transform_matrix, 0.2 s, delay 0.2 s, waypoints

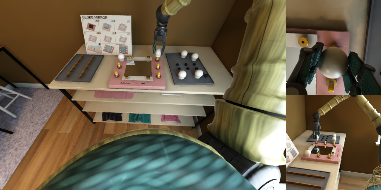R 784 -380 112, 1 0 -100, -57 -82 0, 48. Base. Head -19 52. Camera 121 -25 521, 58 -20 -79, -33 -95 0
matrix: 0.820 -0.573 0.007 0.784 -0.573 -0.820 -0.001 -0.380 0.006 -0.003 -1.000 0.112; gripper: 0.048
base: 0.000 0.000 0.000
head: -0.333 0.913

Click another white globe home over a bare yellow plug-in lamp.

matrix: 0.823 -0.568 0.005 0.784 -0.568 -0.823 0.007 -0.380 0.000 -0.008 -1.000 0.097; gripper: 0.036
head: -0.332 0.913
